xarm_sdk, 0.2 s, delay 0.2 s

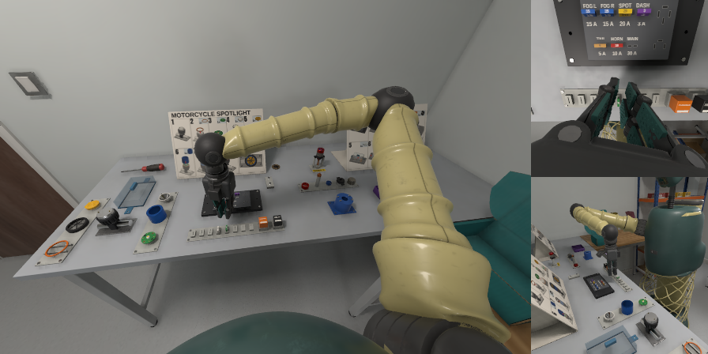R 548 -38 73, 0 0 -100, -49 -87 0, 14. Base. Head -20 39. Camera 131 -30 534, 73 -27 -63, -34 -94 0
arm.set_servo_cartesian([547.9, -38.2, 72.9, -179.9, -0.2, -29.6])
arm.set_gripper_position(108)
base.move(0.0, 0.0, 0.0)
head.move(-20.0, 39.0)

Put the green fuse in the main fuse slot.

arm.set_servo_cartesian([531.0, -31.2, 56.1, -180.2, 0.0, -12.2])
arm.set_gripper_position(129)
base.move(0.2, 0.0, 0.0)
